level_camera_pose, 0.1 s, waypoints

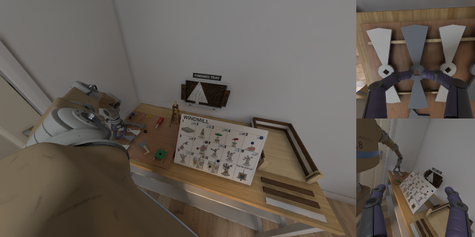R 446 265 -32, -63 7 77, 73 -29 62, 126, tips 0 -74 146, 0 74 147. L -395 641 545, -7 100 2, 30 0 95, 19, tips 0 20 131, 0 -15 130. Base. Head 48 41. Camera 671, 0 66 75, 100 0 0
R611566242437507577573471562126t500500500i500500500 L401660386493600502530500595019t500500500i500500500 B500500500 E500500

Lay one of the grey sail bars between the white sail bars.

R611566242437507577573470562126 L401663386493600502530500595004t500487493i500519489 E496500
